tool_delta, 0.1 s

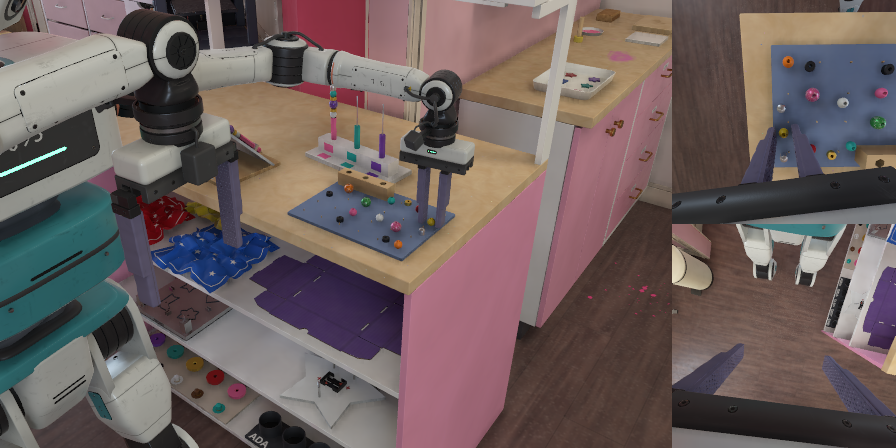R -174 430 613, 0 100 0, 55 0 84, 128. L 178 641 1060, 0 100 0, -87 0 50, 25. Base. Camera 665, -1 52 85, 100 1 0

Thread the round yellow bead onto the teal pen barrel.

R500500500 L499500500500500500487
